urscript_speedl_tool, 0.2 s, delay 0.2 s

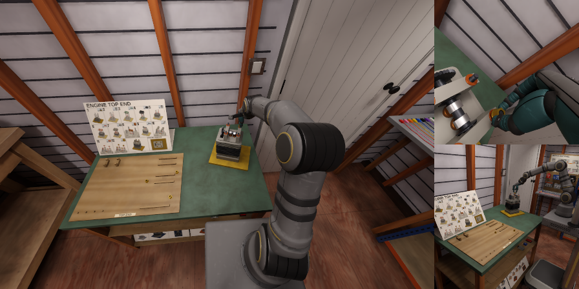R 114 516 573, 0 100 -1, -3 1 100, 2, tips 12 29 105, 13 51 106, 6 38 59. Base. Camera 746, 0 76 65, 100 0 0

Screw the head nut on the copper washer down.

speedl(in_tool([0.000, 0.000, 0.000, 0.00, 0.00, 0.00]), a=5)
rq_move(232)
set_thumb([-0.043, 0.005, 0.000])
set_index([0.035, -0.007, 0.000])
set_middle([0.000, 0.000, 0.000])
set_base([0.000, 0.000, 0.00])
